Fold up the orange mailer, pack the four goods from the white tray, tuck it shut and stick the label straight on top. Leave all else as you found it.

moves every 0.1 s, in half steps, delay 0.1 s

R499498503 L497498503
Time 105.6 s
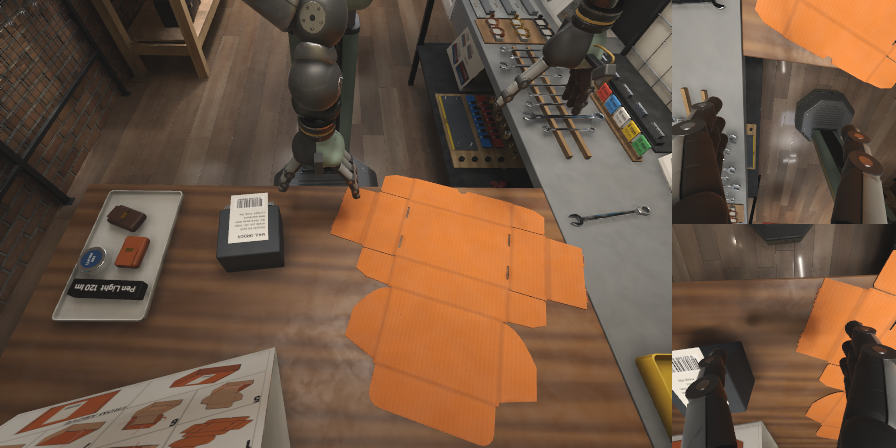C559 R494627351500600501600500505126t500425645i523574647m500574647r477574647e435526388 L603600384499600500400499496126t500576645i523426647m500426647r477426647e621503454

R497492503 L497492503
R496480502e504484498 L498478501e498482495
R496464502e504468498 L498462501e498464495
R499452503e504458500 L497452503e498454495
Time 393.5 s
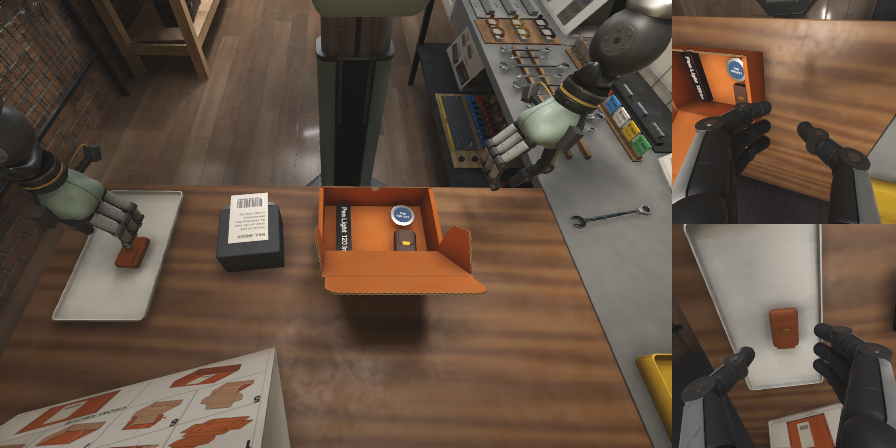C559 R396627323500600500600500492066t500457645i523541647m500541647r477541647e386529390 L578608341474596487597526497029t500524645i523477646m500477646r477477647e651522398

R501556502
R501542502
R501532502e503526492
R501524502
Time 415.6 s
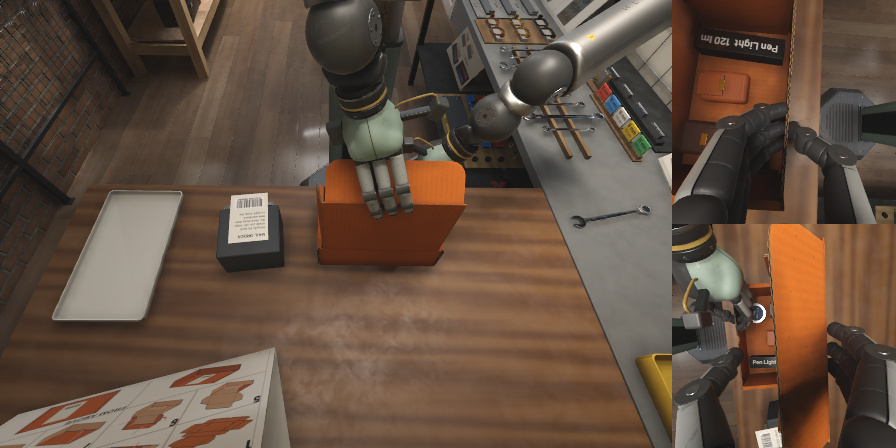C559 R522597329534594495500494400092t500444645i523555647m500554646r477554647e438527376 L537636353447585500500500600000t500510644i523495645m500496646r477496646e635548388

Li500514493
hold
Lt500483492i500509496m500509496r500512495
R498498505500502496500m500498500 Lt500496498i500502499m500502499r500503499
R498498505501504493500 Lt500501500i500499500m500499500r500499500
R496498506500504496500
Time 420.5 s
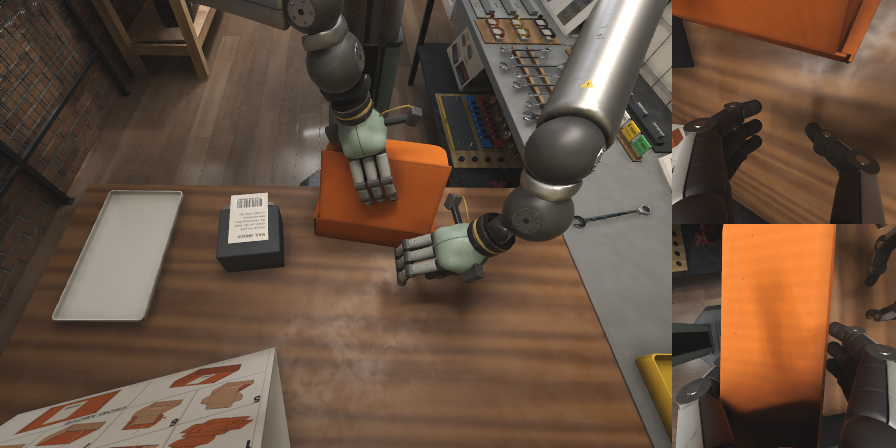C559 R522614348538593499496500400090t500448645i523555647m500555647r477556646e429540379 L542633305456590503590544504051t500535645i523466647m500466646r477466647e599538372

L543478512518480511500t500513500i500488500m500488500r500488500e528500505
Rt500501500m500496500 L542482514521480512500t500513500i500489500m500488500r500489500e524506505
Rt500502500i500497501r500496501 L540486515521478512500t500513500i500489500m500488500r500489500e527510506
Rm500495501r500495501 L538490516521478512500t500512500i500489500m500489500r500489500
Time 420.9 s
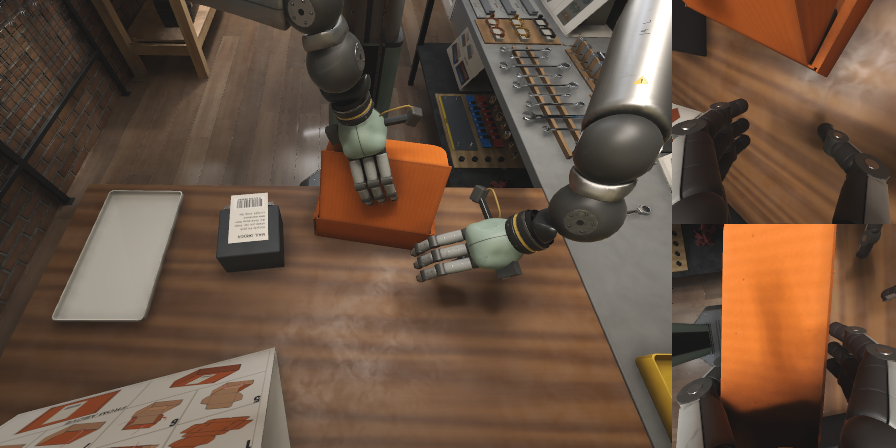C559 R522614348537593499496500400091t500447645i523556647m500556646r477556646e429540379 L551628307447585508584550523080t500549645i523451647m500451646r477451647e607538374

L537490518523478512500t500513500i500488500m500489500r500488500
Rt500502500i500496501 L533492520523478512500t500512500i500488500m500489500r500488500
Ri500496500 L530496522523480512500t500513500i500488500m500489501r500488500
L528498523525480511500t500511500i500489499m500489500r500489499
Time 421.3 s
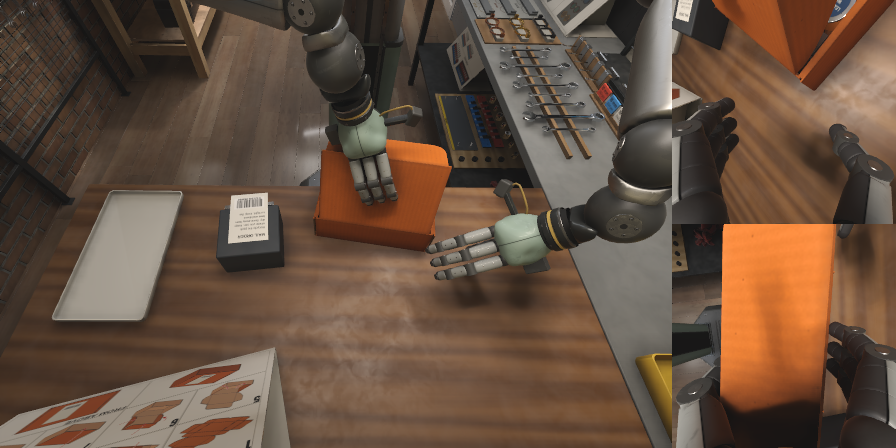C559 R522614348537593499496500400090t500448645i523555647m500555646r477556646e429540379 L559626311438578512573551545109t500564645i523437647m500437647r477437647e614541376

L529500524526480510500t500511498i500490498m500489498r500490498
L527500525525480511500t500510497i500490496m500489496r500490496
L525502526525480511500t500513494i500489494m500489494r500489494
L525504526525480511500t500513492i500488493m500489493r500488493
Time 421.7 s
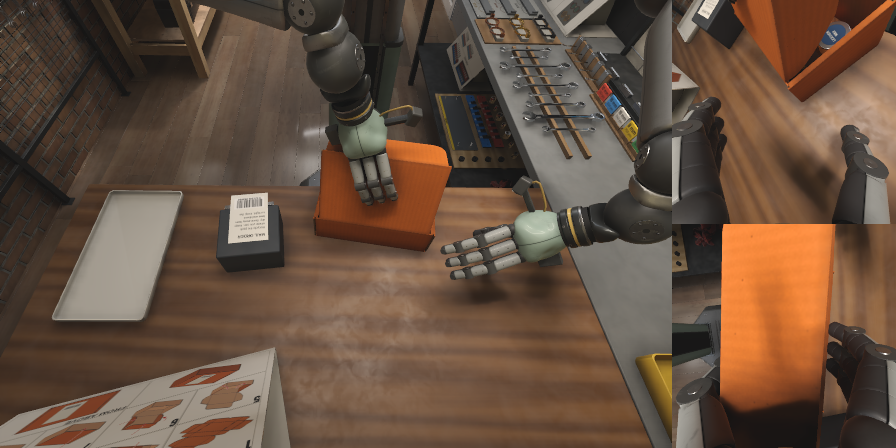C559 R522614348537593499496500400089t500448645i523555647m500555646r477556647e429540379 L564626315431571515562547562126t500575644i523425646m500425646r477425646e620544379

L522506530526480510500t500514491i500488492m500489492r500488492
Ri500498500 L520506530526482510500t500513490i500488492m500488492r500488492
Rt500500501r500496500 L518508529526482510500t500513489i500487491m500487491r500487491
Rm500496500 L514508531526482510500t500512489i500488492m500488492r500488492
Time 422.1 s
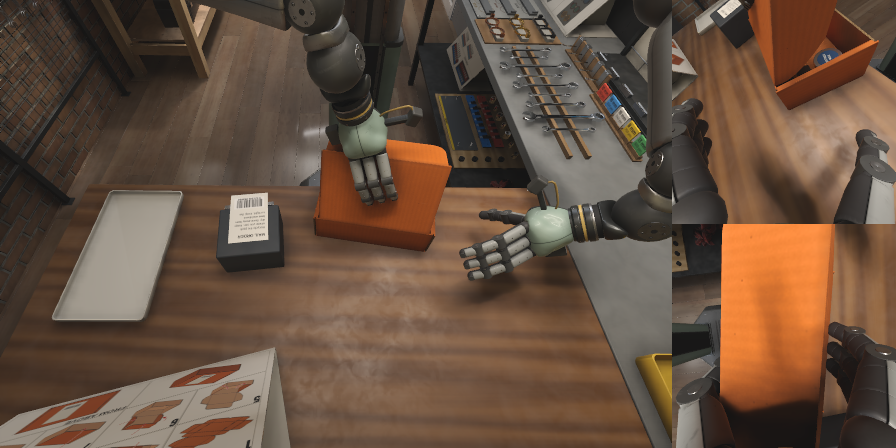C559 R522614348537593499496500400089t500448645i523555647m500555646r477556647e429540379 L569627320423562517548538579126t500589637i523411638m500412638r477411638e625549382

Rm500497500r500498500 L511510534525482511500
Rt500500499i500498501 L508512536525482511500
Ri500499501m500498501 L506512537526482510500
Rt500499500 L496514535522486510500t500501499
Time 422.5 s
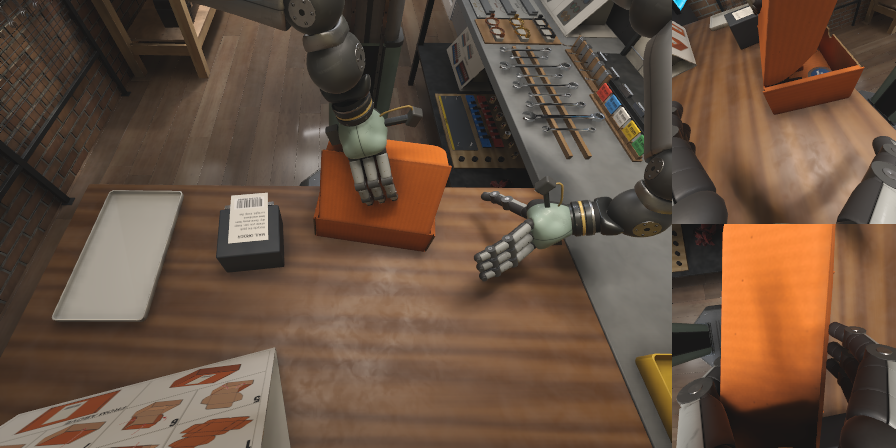C559 R522614348537593499496500400091t500447646i523555646m500555646r477556646e429540379 L572630326416552517534524591126t500601626i523398629m500399629r477398629e631556387

L487516534520488511500
Rt500502500i500497500m500496500r500497500 L482516537518490510500
Rt500504500m500495500r500496501 L479516536517492508500
L478514530512494508500
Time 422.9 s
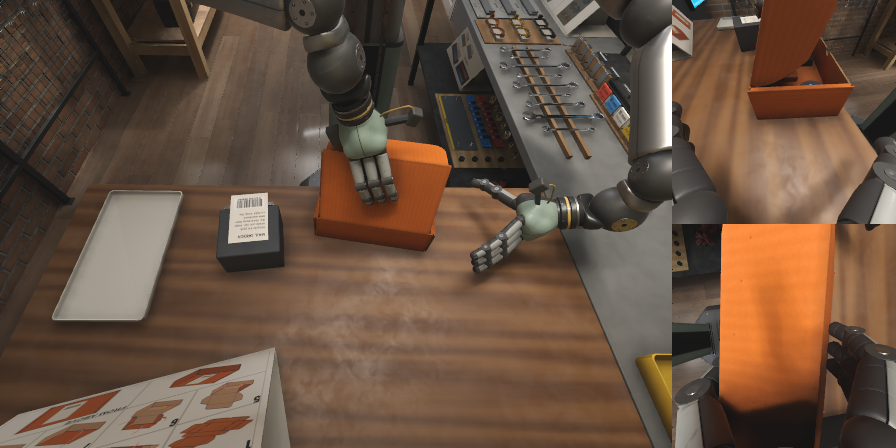C559 R522614348537593499496500400092t500445645i523556647m500556646r477556646e429540379 L571633334411542516522509597126t500602625i523398629m500398629r477398629e635564392

Ri500497500r500495501 L478512525510496507500
L481512522509496505500
Rt500502501 L482510519507496506500
Rt500501501r500497501 L489504514503498503500
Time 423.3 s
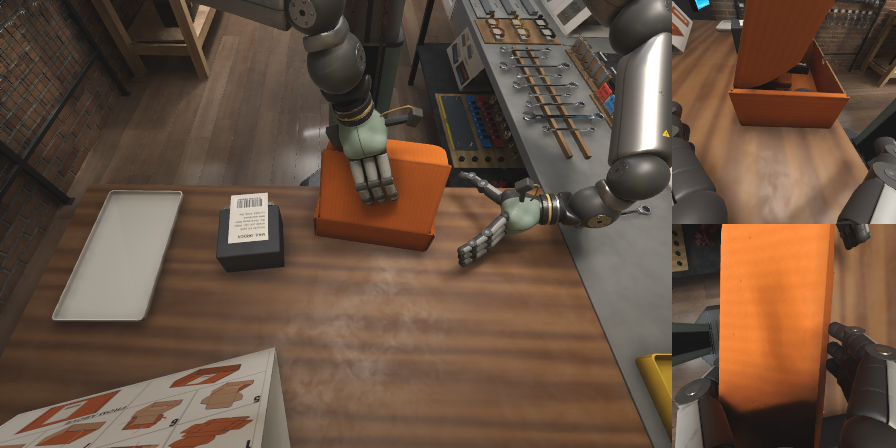C559 R522615348537593499496500400090t500448645i523555647m500555646r477556646e429540379 L566637339408536516518501598126t500602625i523398629m500398629r477398629e637569396

Rt500500501i500498501m500497501
Ri500499500r500498500
Rt500499500r500497500
Rt500502500i500497500m500496500r500496500
Rt500503500m500495500
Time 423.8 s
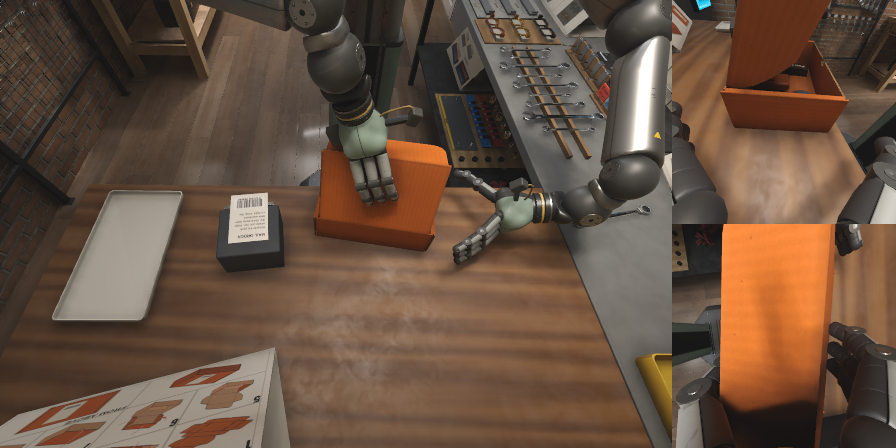C559 R522615348537593499497500400091t500447645i523555647m500555646r477556646e429540379 L565637341408535516517500599126t500602625i523398629m500398629r477398629e637571397

L496498502
Rr500496501
Rt500501501m500497501r500497501
Rt500500501
Rt500499500i500498500m500498500r500498500
Rm500497501r500497501
Rt500502500i500497501m500496501r500496501 L491502504501500502500
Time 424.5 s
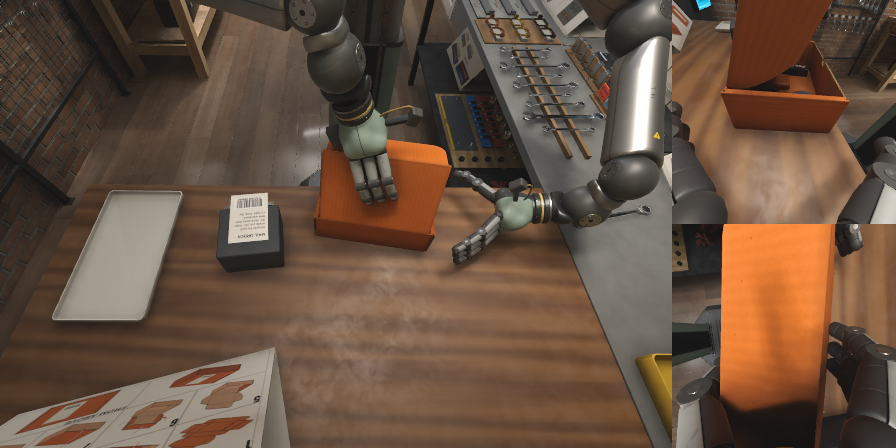C559 R522615348537593499497500400091t500447645i523555647m500556646r477556646e429540379 L565637341408535516517500599126t500602625i523398629m500398629r477398629e637571397

L476506504500498504500
Rt500503500m500495500r500495500 L463512506501498506500
L456516509501498508500
L455512507501498508500
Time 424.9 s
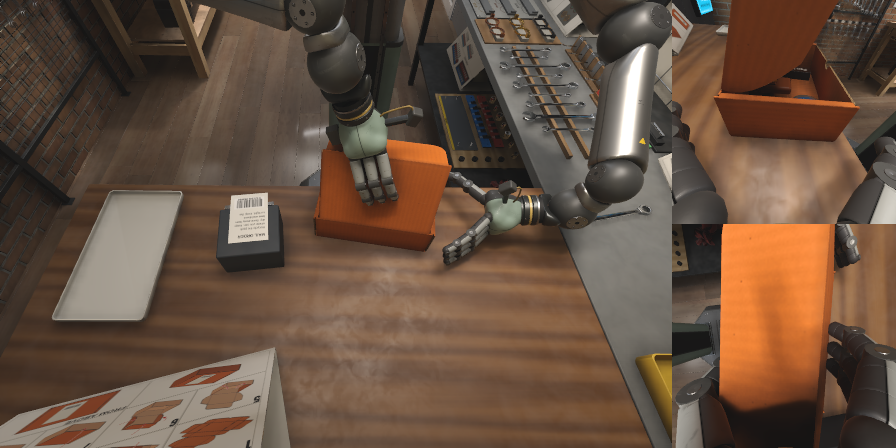C559 R522614348537593499496500400090t500448645i523555647m500555646r477556646e429540379 L559640341406531515516500599126t500602625i523398629m500398629r477398629e636574398

Ri500497500 L462510508
L470506507499500503500
Rm500497501r500497501 L478504505
Rt500500501i500499500 L486502504
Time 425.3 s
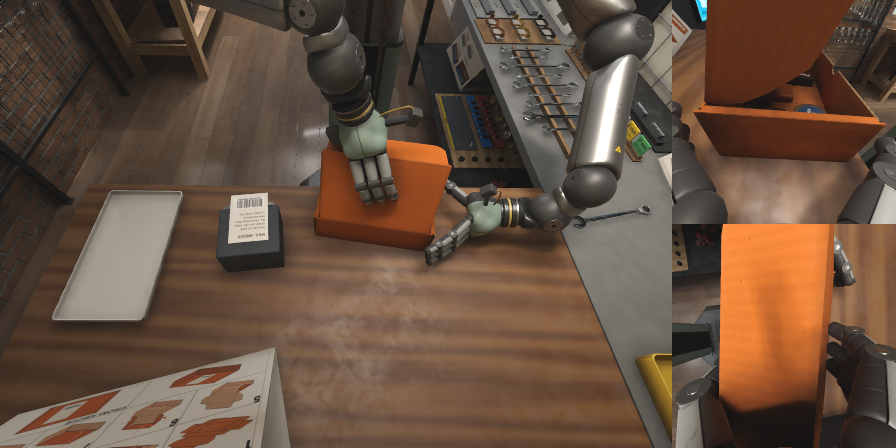C559 R522615348537593499497500400089t500448645i523555647m500555646r477556646e429540379 L552642342405528515516500599126t500602625i523398629m500398629r477398629e632579398

Rt500499500m500498500r500498500 L494500505
Rt500499500i500499500r500498500
L499498503
hold
L499498503t500497504i500504503m500504503r500504503
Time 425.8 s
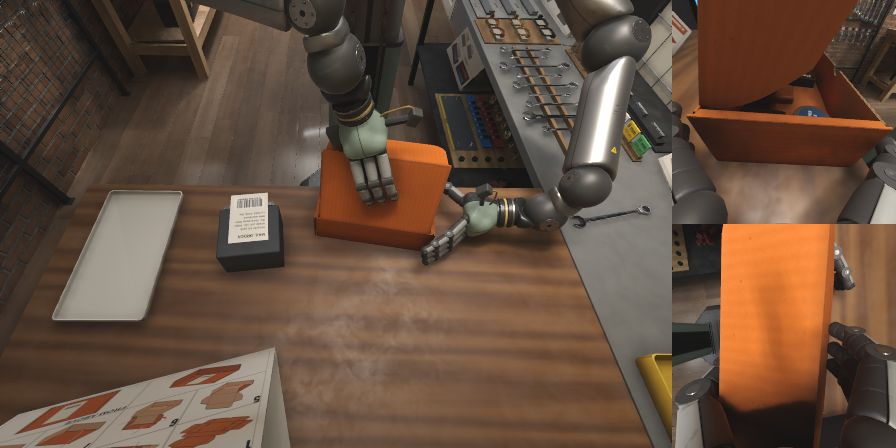C559 R522615348537593499497501400091t500447645i523555647m500556646r477556646e429540379 L551642342405528515516500599126t500602625i523398629m500398629r477398629e632580398

Rt500499500i500499500 L501498502501500502500t500493506i500508505m500508505r500508505
L503498501t500490509i500511507m500511507r500511507
L503498501t500488509i500512507m500512507r500512507
Rt500501501 L502496504t500488509i500511507m500511507r500511507
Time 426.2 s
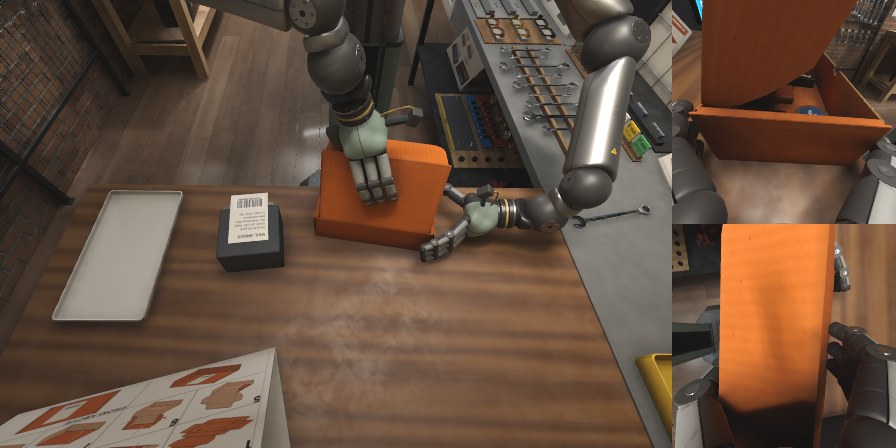C559 R522615349537593499497501400092t500446645i523556647m500556646r477556646e429540379 L551642342405527515516500599126t500596631i523407634m500407635r477407634e631579398

Rr500497501 L503496501t500501499i500510507m500510507r500510507
Rt500503501i500498501m500497501 Li500499500m500510507r500510507
Ri500497501m500496501r500496501 L498496501t500498502i500501501m500499500r500504503
Rt500504500m500495501r500495501 L500496504t500489507i500503501m500499499r500500499
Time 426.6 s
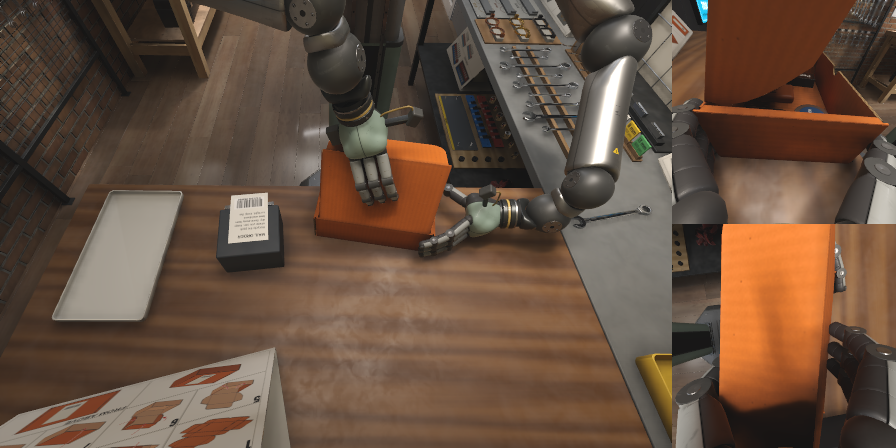C559 R522615349537593499497501400092t500446645i523556647m500556646r477557646e429540379 L552642342405527515515500599126t500595632i523412639m500416641r477417642e632579398

Lt500481511i500508504m500503500r500502500
Ri500497500 Lt500478512i500511505m500508503r500507502
Lt500481510m500508504r500509504
Lr500509504
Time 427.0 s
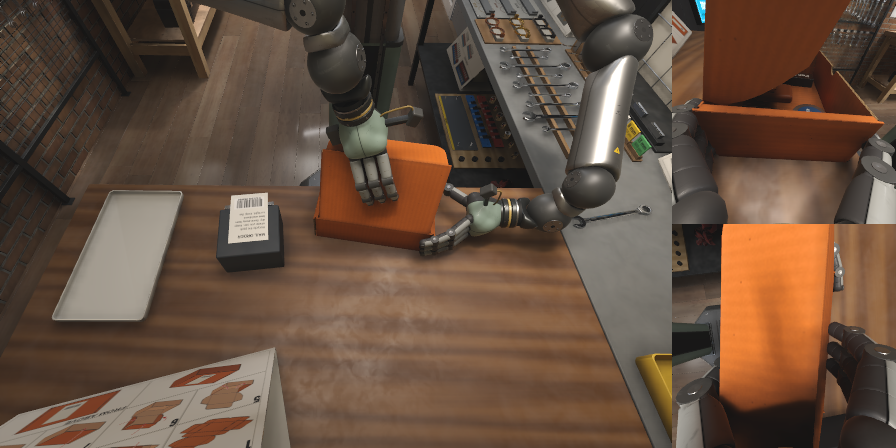C559 R522615348537593499497500400089t500448645i523555647m500555646r477556647e429540379 L552642342405527515516500599126t500591635i523414639m500416640r477417641e632579398

L496498500r500509504
Lm500507503
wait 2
R492488506502494499500 L497498497499498498500
R487476510502492499500 L496498495499496498500
R492468510500494500500r500496500 L497498493500492500500
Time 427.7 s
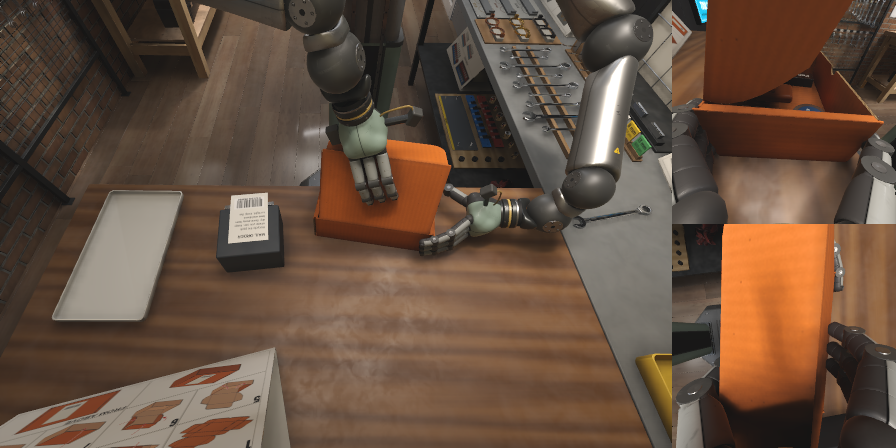C559 R522614349537593500498501400088t500448645i523555647m500555647r477555647e428540380 L552642342405527515516500599126t500591635i523415639m500417641r477418641e632579397

R499468513497498499500r500497500 L500498491500490500500
R505470515r500498500 L501498488500490500500i500506503m500505503r500510504
R505476515500498500500t500499500i500499500m500498500 L502498484499488498500
R505488515i500499500r500499500 L499498483499486498500
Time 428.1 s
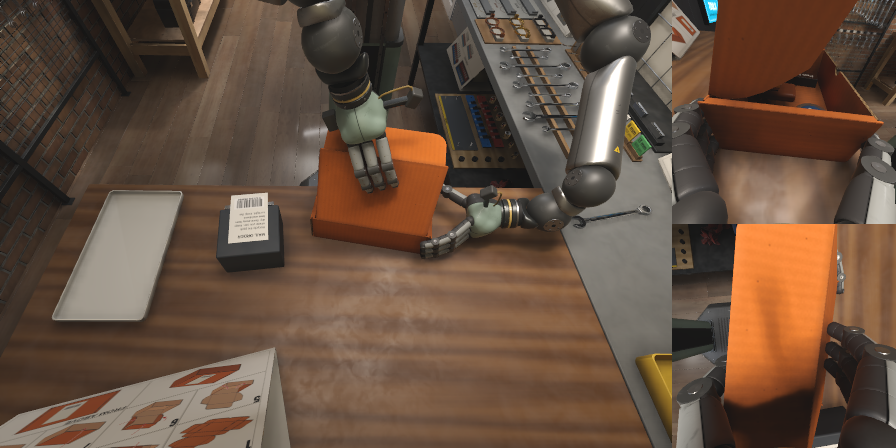C559 R521607351538593499500499400087t500449645i523554647m500554647r477554647e427537380 L552642340404527511511500599126t500590635i523417641m500418641r477419642e633580399

R505500515t500495500i500499500m500501500r500501500 L497498484500486500500t500482508i500510505m500510504r500505503
R504510514502498499500t500495500i500497500 L497498484500488500500t500484507i500508504m500509504r500504502
R502516510504498500500t500495500i500495501 L497498484498490501500t500479509i500512506m500512506r500508504
R502516505i500493501m500496500r500499500 L494496487m500509504r500508503
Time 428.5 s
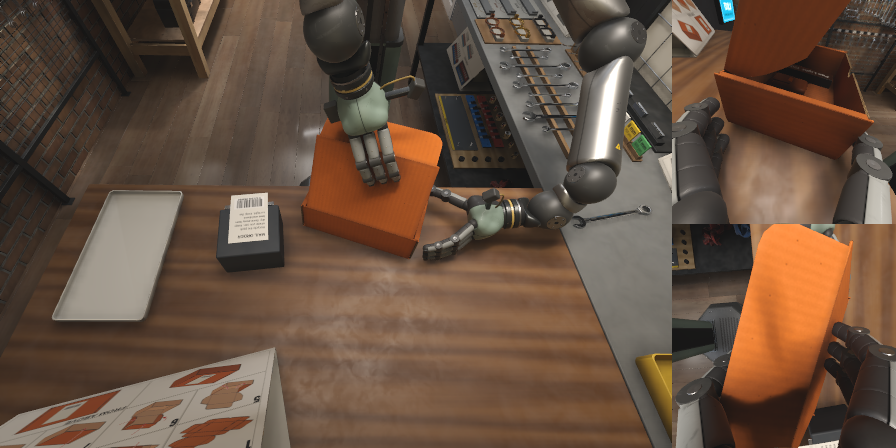C559 R522606353538593499500499400094t500446645i523559646m500557646r477555647e426536380 L553642337404528504504499600126t500582640i523426645m500427645r477429646e634582402

R498500501500500500500t500499500i500490502m500494501 L498500501500500500500i500507503m500507503r500506503
Ri500488502m500493501r500497500
Rt500501500i500488502m500493501 Lt500476508i500507501m500507500r500507500
Ri500487502 L497498497r500506500
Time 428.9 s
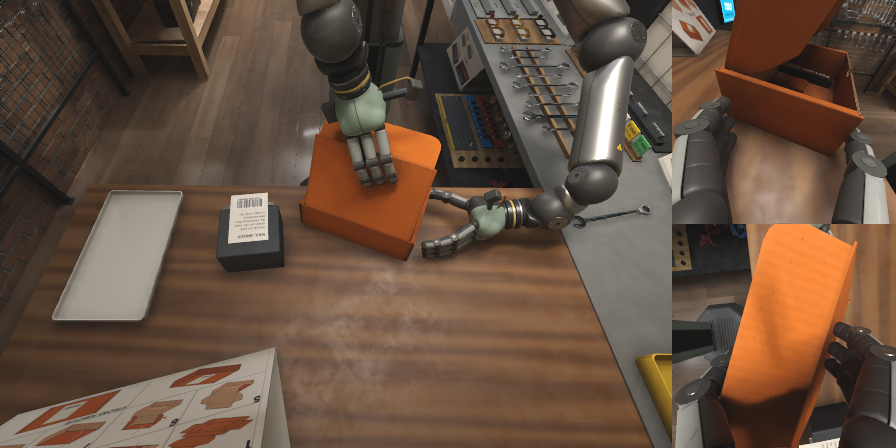C559 R521606352537593498498498400096t500443645i523559646m500557646r477555646e426537381 L553642337404527505504498600122t500575644i523435649m500436650r477436650e634582402

Ri500486502m500493502 Lm500505500
R504502505 Lt500501499i500489497m500488497r500487497
Ri500485502m500492502 Lt500506498i500485497m500485497r500485497
Ri500485502m500492501 Lt500507497i500487496m500485496r500485496
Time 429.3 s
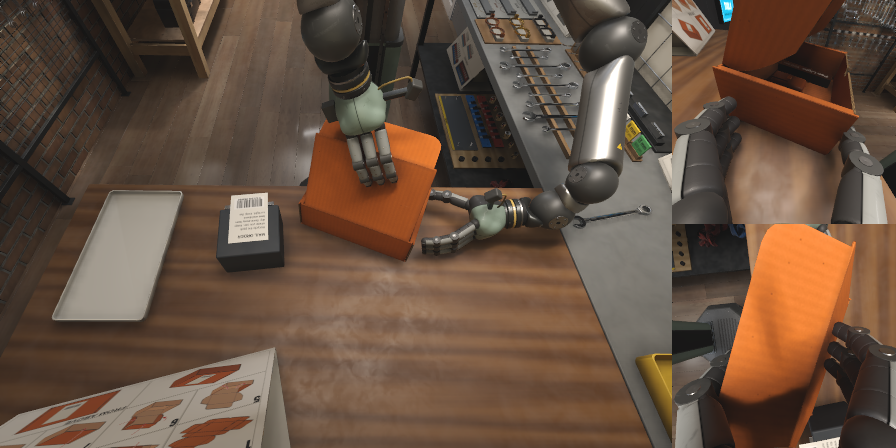C559 R521606352537593497497498400095t500444645i523559646m500556646r477554646e426536381 L554642338404527505504498600112t500571646i523440650m500441650r477441650e634582402

Rt500502499i500484501 Lt500505498m500492498
R503508507m500493500 L495498498
R506522508506492499500i500484501 L491496489497492499500t500499501r500499500
R510536508509488500500t500502500 L487496482496488500500t500496501i500499500
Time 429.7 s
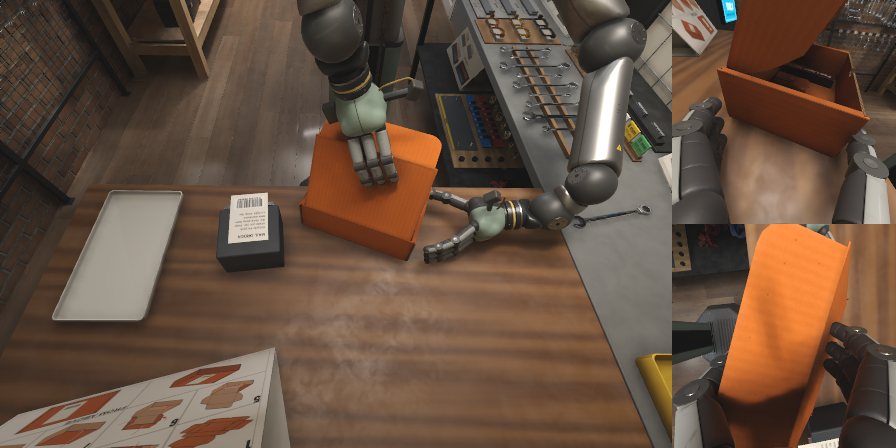C559 R521606352538593497497498400092t500444645i523556646m500554647r477554646e426537381 L553642337404528504504499600126t500581642i523426646m500425646r477425646e634582402

R510542508 L489496485t500493503
R510544508t500501501i500481502 L490496492498494501500t500489505
R509544505510492502500i500478503m500490502 Lt500486507
R510540502i500476503m500489502 L493496494t500484508
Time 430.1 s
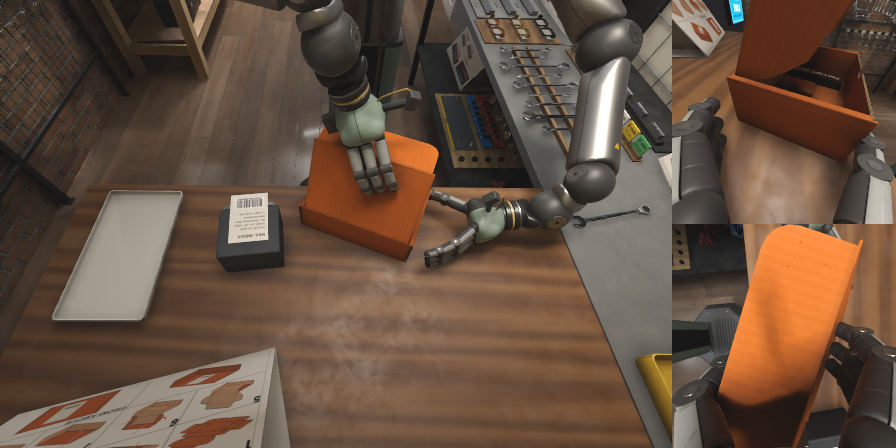C559 R521609350538592498499498400095t500445644i523560645m500557645r477555646e426539380 L552642334404528500500500600126t500587638i523424645m500424646r477425646e634584403

Ri500475503m500488502r500498501 Lt500482509
Rt500502501i500473503m500487502 Lt500481509
Ri500472503m500486502 Lt500480510
Ri500471503 Lt500479510
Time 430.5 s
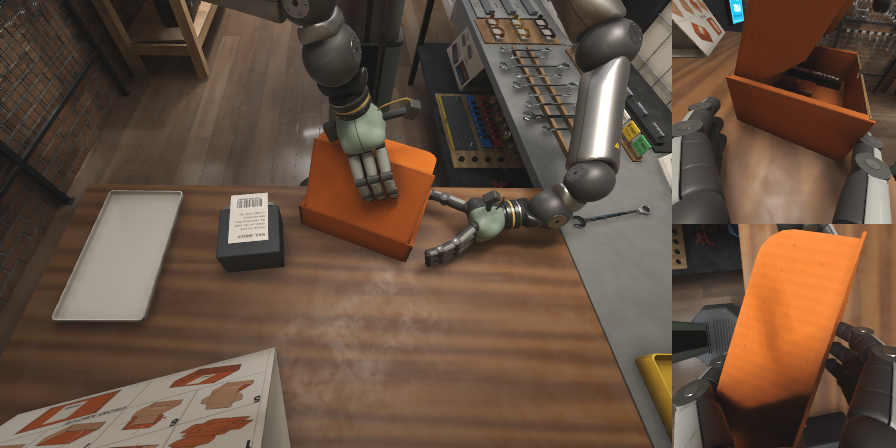C559 R522612348539592497499498400097t500443644i523561645m500558646r477555646e427540380 L553642335404528500500500600126t500585640i523424646m500424646r477425646e634584403

R508522514t500504501i500470503m500485502r500497501 Lt500477510
R508516512510492502500i500469502m500485502 Lt500476510
R507510510507494501500t500505501i500468502m500484502 Lt500475510
R507506510504494500500i500467502 Lt500474510
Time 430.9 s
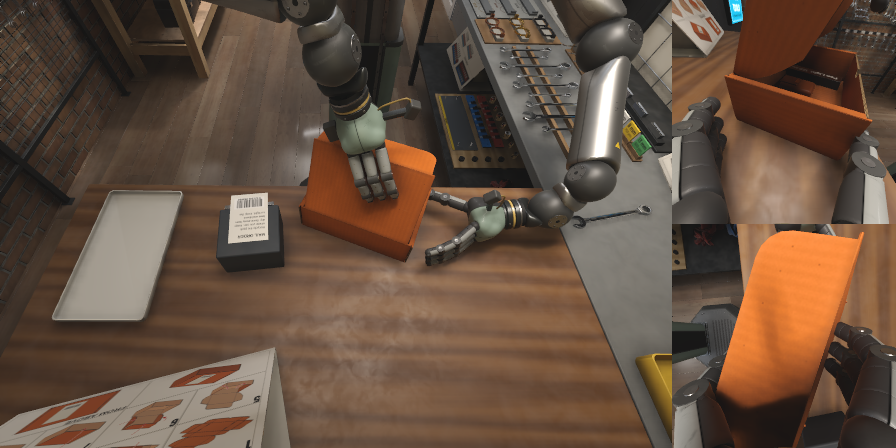C559 R522612348539592496498497400096t500443644i523559645m500556646r477554647e427540380 L553642335404528500500500600126t500583641i523424646m500424646r477425646e634583403

R504498509t500506502r500498500 Lt500473510
R502484504512494503500i500467501 L492496493t500473510
R500474496516498506500t500507501i500466500m500485501 L498494495t500474509
R498468496511496506500t500508501m500484501 L506492499
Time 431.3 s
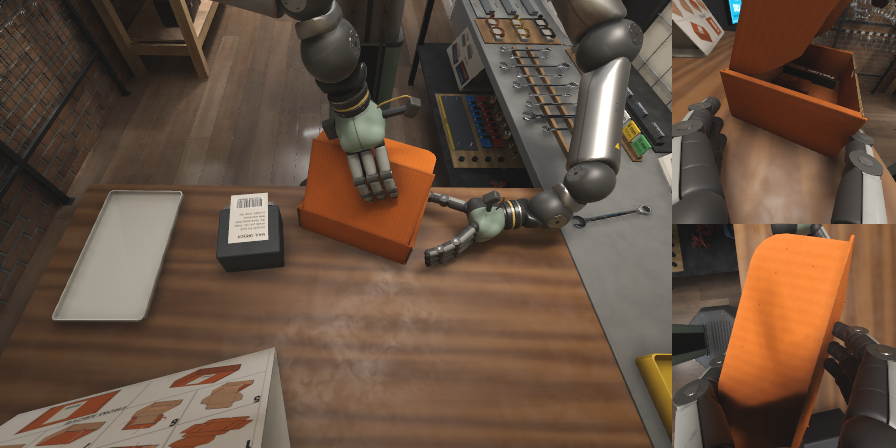C559 R521611347539592495497496400095t500443645i523558647m500556647r477554647e427539380 L553642335404528500500500600126t500579644i523424646m500424646r477425646e634584403

R493462499503494503500t500509501i500465499 L514490502
R486464498499492503500t500509501i500465498m500484500e500474500 L521482504t500487503
R483468492498492501500r500501500e501472502 L526476504t500491502
R489482494500494500500t500508501i500468497m500489500e498484501 L516482502t500495501
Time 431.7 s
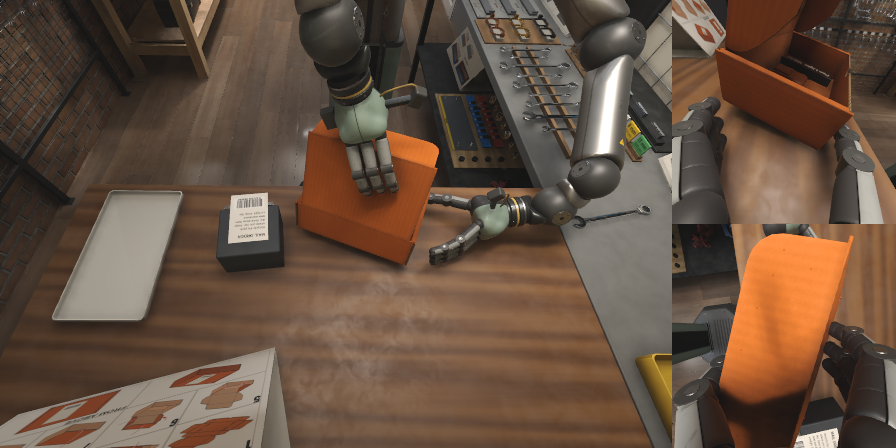C559 R520602344536593496495498400088t500444645i523554648m500550648r477552647e428534380 L555640336404528498498500600123t500565649i523424646m500424646r477425646e637583406

Rm500493500e504496498 Lt500499500
R497500503t500507501i500472497m500496500 Lt500502499
Ri500474497m500498500 Lt500503499
Rt500506501m500500499 L502496499t500504498
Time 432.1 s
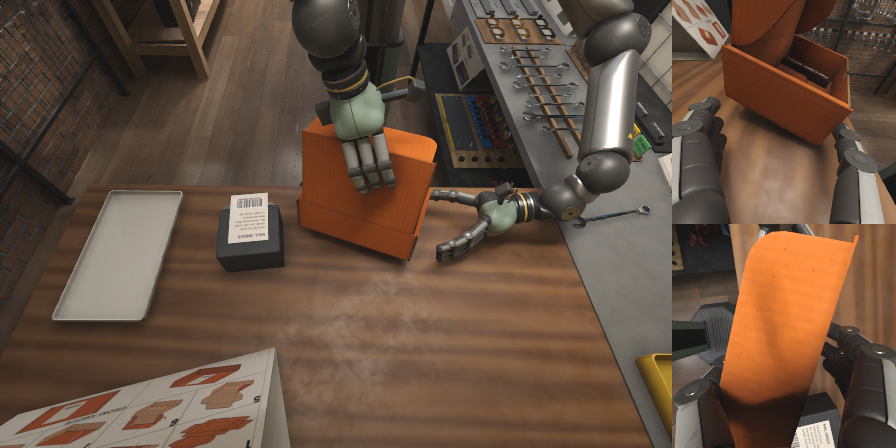C559 R518600343536593495496496400082t500446645i523550648m500546647r477553647e427532380 L557639336404528498498501600125t500567648i523424646m500424646r477425646e639583407

Rt500505501i500476497m500501499 Lt500504498
Rt500504501i500477497m500503499 Lt500503498
Rt500503501i500479498m500507500 L500498500t500502499
Ri500481498m500507500 Lt500498501m500502501r500501501
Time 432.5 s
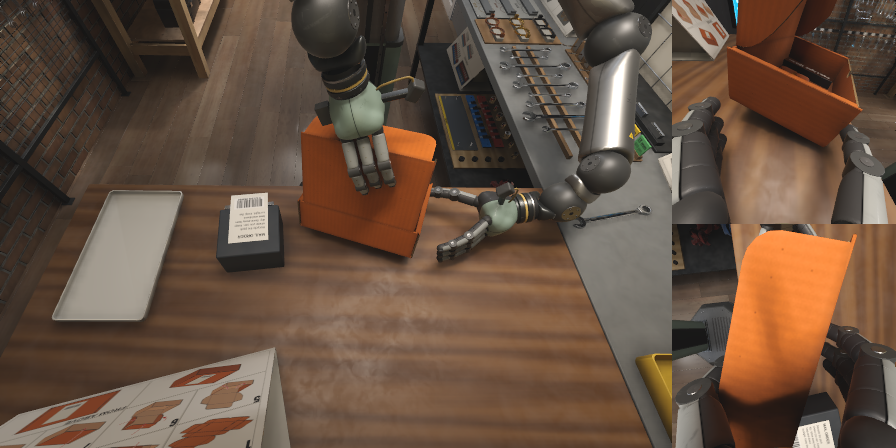C559 R518600343536593496496497400081t500447645i523548647m500546647r477553647e427532380 L557638336404528498498501600126t500574645i523424646m500424646r477425646e639582407

R490492492500496500500t500502501i500482498 L505488502499502498500t500498501i500503501m500506501r500505501
R478482475498496501500i500483499m500503500 L515472504498502496500i500507501m500509500r500508500
R468484462497498499500t500501501i500486499 L521462504498502496500i500510501m500510500r500510500
R465496457496498500500i500494500 L521460508500504496500i500511501m500510500r500510500
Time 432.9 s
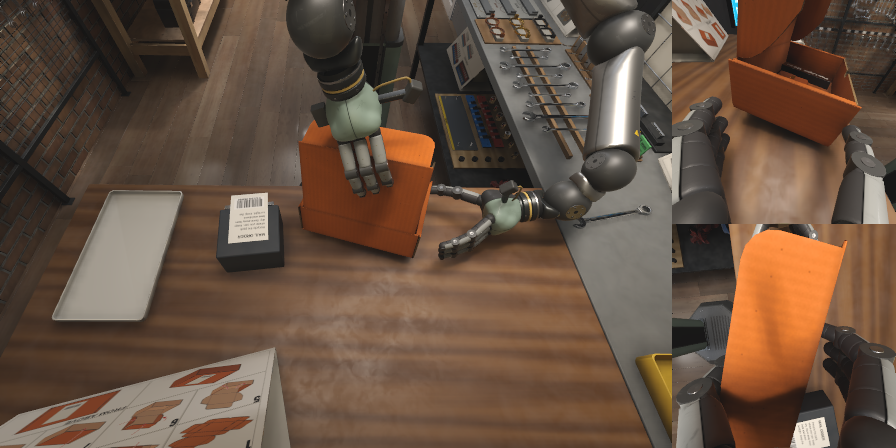C559 R516599340536593495497496400088t500447646i523540646m500553647r477553647e427531381 L559636336404529498498501600126t500576644i523427646m500430647r477430647e641581407

R464508455t500497499i500512501 L518462510498508490500i500510500m500510500r500510500
R465514457t500497499i500519501 L512466512497512484500i500510500m500511500r500511500
R467518460498500501500t500497499i500517500 L511466515496516477500i500511500m500511500r500511500
R468520464496500500500t500497499i500511499 L509466516496520476500i500511500m500511500r500511500
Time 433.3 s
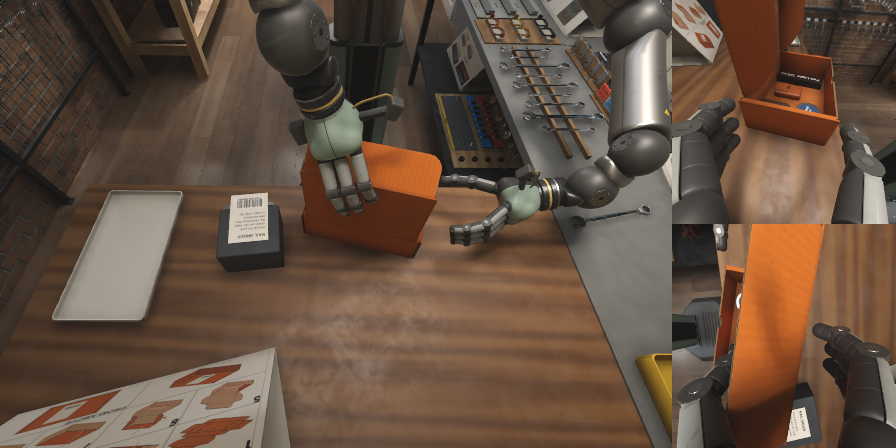C559 R510599332536593494498494400089t500447646i523540647m500554647r477553647e426531381 L563629337406534502503502600115t500574645i523440647m500441647r477441647e645575407

R471518469494500501500 L506468517495520474500i500511500m500511500r500511500
R474516472494500501500 L500472520495520474500i500511500m500511500r500511500
R476502471493500499500i500501500 L498474521495518474500i500511500m500512500r500511500
R473484470 L496476520495518474500i500511500m500512500r500512500e489454470
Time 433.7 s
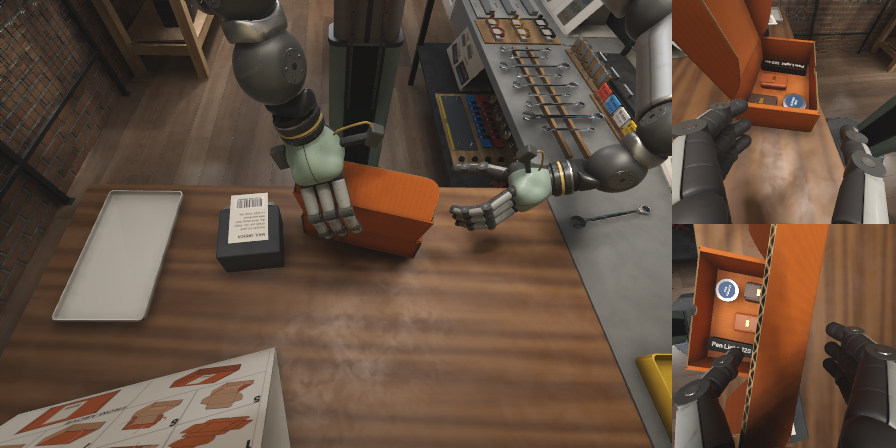C559 R504603323535593492498492400092t500444645i523553646m500554647r477553647e425533381 L565623340415551513517504599102t500574645i523453647m500455647r477454647e645565402

R469466470496502500500t500501500 L488480521495516474500i500511500m500512500r500512500e489450470
R465452472496500500500 L479484522495514474500i500512500m500512500r500512500e487452471
R466452478496500500500 L470488527493512475500i500512500m500512500r500512500e486460473
R474460486e503468503 L462490528494508476500i500512500m500505500r500506500e483472477
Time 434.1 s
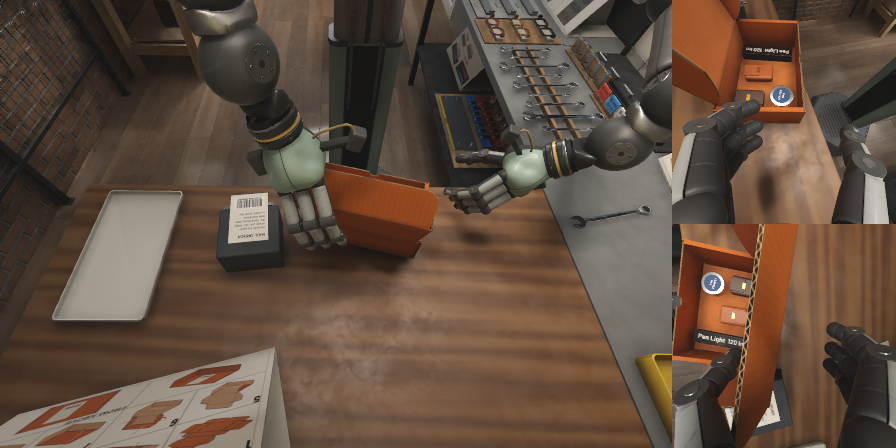C559 R497598315536593488498488401092t500444645i523554646m500554647r477553647e424529382 L562618345430568521531502595086t500574645i523467647m500470647r477470647e644555397

R484474494e505470502 L460494527495506478500i500506500m500505500r500506500
R493486499e506484499 L460500527493504479500t500495501i500501500m500501500r500501500
R498498501e508502494 L462506524493502484500t500480502i500504498m500506498r500506498
Re508504494 L463510519495502489500t500491500i500502500m500501500r500502500
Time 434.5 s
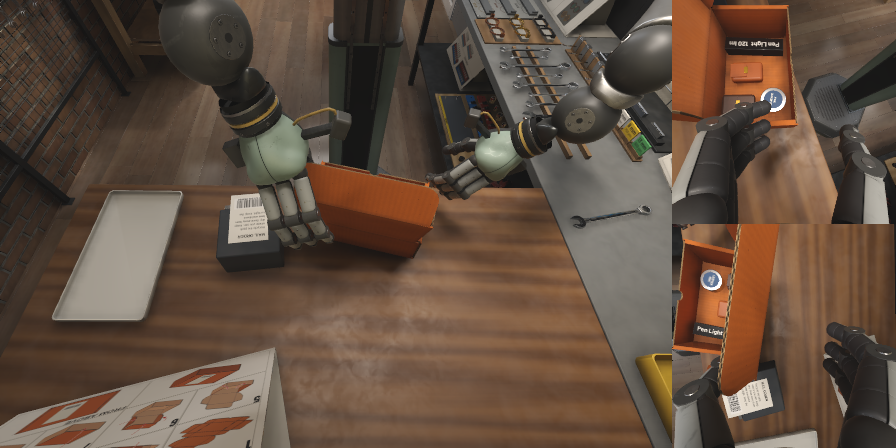C559 R493592313536592487498487401092t500444645i523554646m500554647r477553647e424524383 L555618350442579521536501593080t500574645i523477647m500477647r477477647e641551393

Rt500500501 L466514517497502493500t500492499i500502500r500501500
L470516516498500495500t500495498
L473516514498500496500t500492499
L483518510t500490499
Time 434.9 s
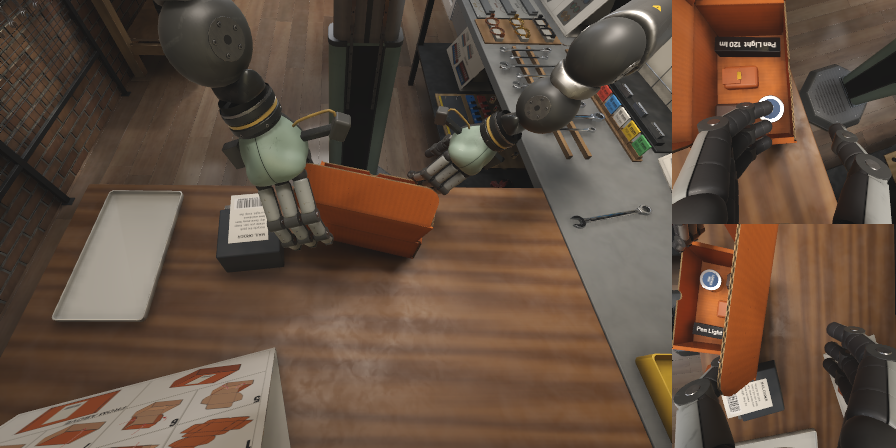C559 R493592313536592487498487401092t500444645i523554646m500554647r477553647e424524383 L547621354450584519537501593064t500561646i523479647m500479647r477479647e637552390

Rt500501500 L488520508t500489500
L490518507t500488500
L492512506t500488500
Lt500488500
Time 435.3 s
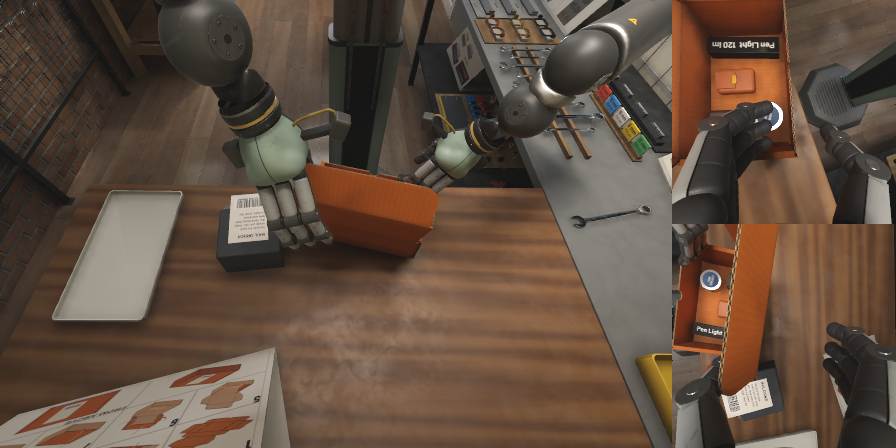C559 R493592313536592487498487401092t500444645i523554646m500554647r477553647e424524383 L544625355451585519537501593054t500551645i523479647m500479647r477479647e635554389

Lt500488500
Lt500488500
Lt500488500
Lt500488500
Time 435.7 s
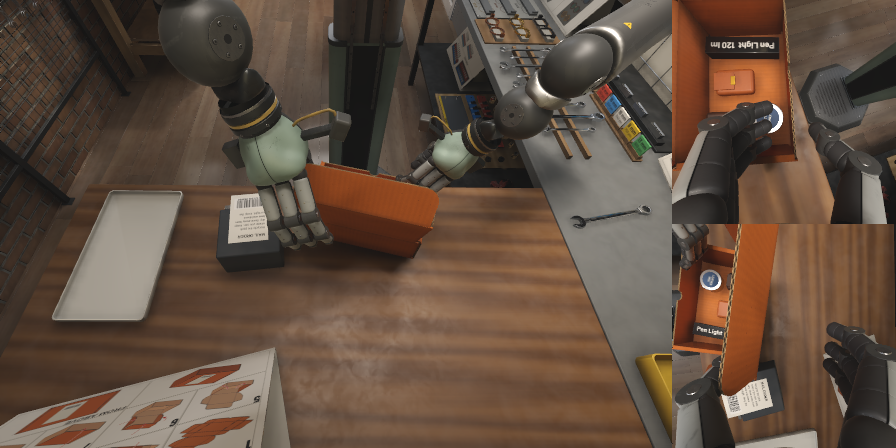C559 R493592313536592487498487401091t500445645i523554646m500554647r477553647e424524383 L543626356450585519537501593041t500537645i523479647m500479647r477479647e634555389

L501498502499500498500t500492498i500504499m500505499r500504499
Rt500500499 Lt500499500i500499500m500501500r500499500
L500500500t500498500i500499500r500499500
Lt500496500i500501500m500500499r500501500
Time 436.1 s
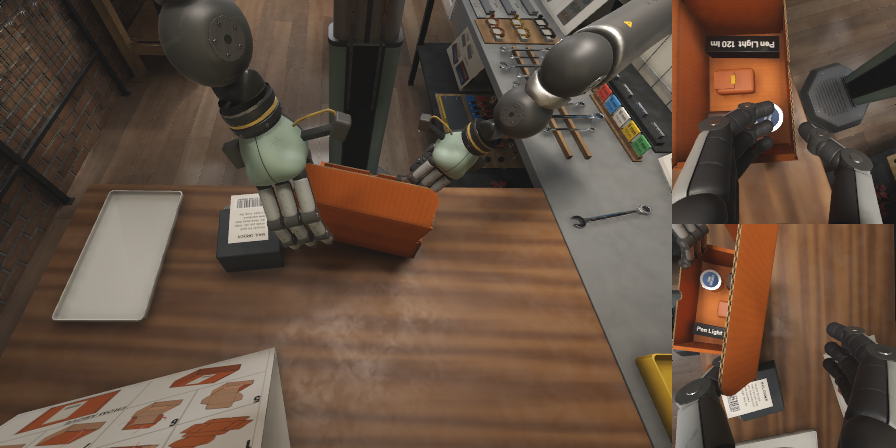C559 R493592313536592487498487401091t500445645i523554646m500554647r477553647e424524383 L543626355451585519537501593027t500526644i523481646m500481646r477481646e634555389

Lt500487496i500506498m500505498r500506498
Lt500499500i500499500m500499500r500499500
R501498506 L498500505500498500500t500501501
R500496515 L494504511500492500500
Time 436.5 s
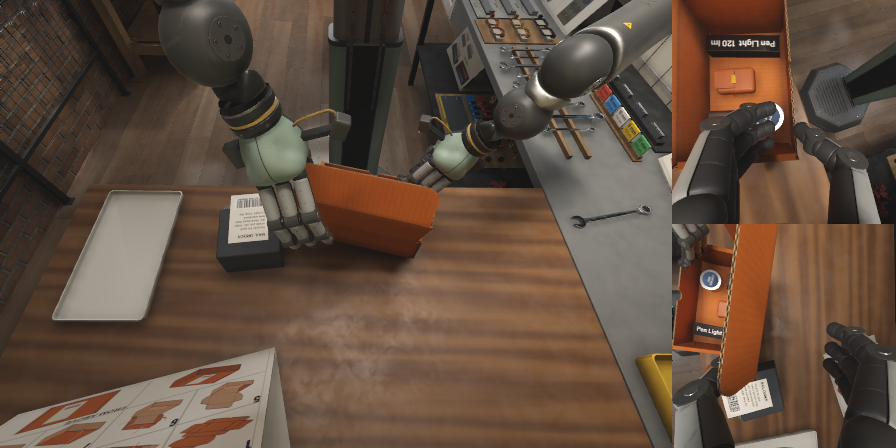C559 R493592313536592487498487401091t500445644i523554646m500554647r477553647e424524383 L543626355451585519537501593019t500519643i523483645m500483645r477483645e634555389

R495496524t500500501 L490510516501488502500
R488494532 L486514517501486502500
R479494536 L486516517500486500500
R464496532 L485516516498490501500
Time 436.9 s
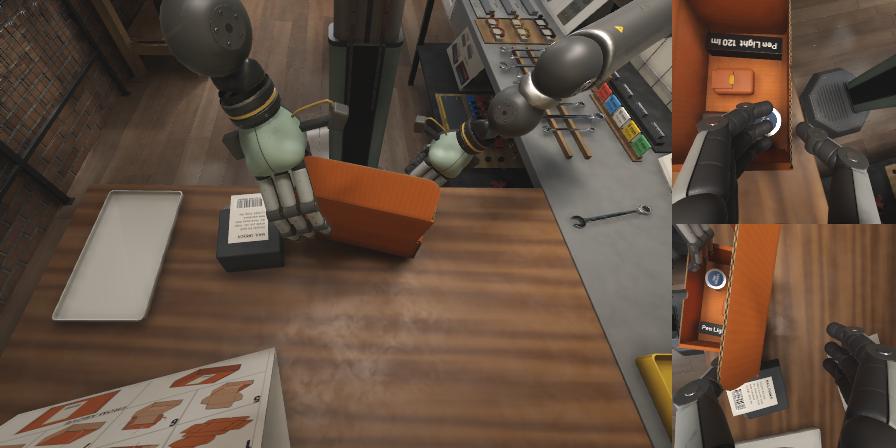C559 R492592317536592487498487401092t500444645i523554646m500554647r477553647e420525385 L541629358449585515529500596025t500523645i523479646m500480646r477479646e635557390

R447498528e462496528 L483518512498494501500
R434500523e462486532 L486518508
R427502518e463486534 L487518506500498500500
R431502507 L491516504
